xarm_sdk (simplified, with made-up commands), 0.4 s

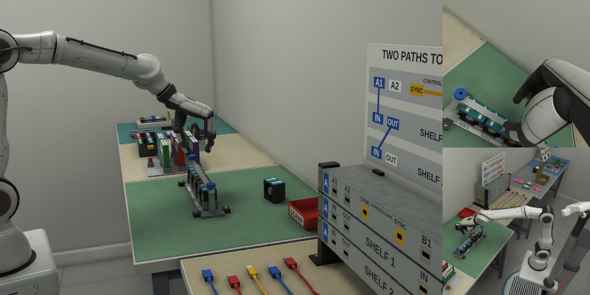R 660 97 153, 4 0 -100, 98 -20 4, 25, tips 21 34 176, 21 99 178, 9 62 106, -14 57 94, -30 56 84. Base. Camera 120 -1239 530, 41 88 -25, 90 -43 -4
arm.set_servo_cartesian([659.8, 96.8, 153.0, 177.6, -0.4, 78.3])
arm.set_gripper_position(157)
arm.move_thumb(21.1, 33.9, 176.4)
arm.move_index(21.4, 98.5, 177.8)
arm.move_middle(8.7, 62.2, 105.8)
arm.move_ring(-13.9, 56.9, 94.0)
arm.move_little(-30.3, 55.9, 84.1)
base.move(0.0, 0.0, 0.0)

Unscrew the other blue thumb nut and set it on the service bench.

arm.set_servo_cartesian([638.9, -5.5, 153.6, 177.7, 0.0, 78.1])
arm.set_gripper_position(156)
arm.move_thumb(21.2, 33.7, 176.4)
arm.move_index(21.0, 98.9, 177.8)
arm.move_middle(8.6, 62.1, 105.1)
arm.move_ring(-14.1, 57.1, 93.7)
arm.move_little(-30.0, 56.0, 83.9)
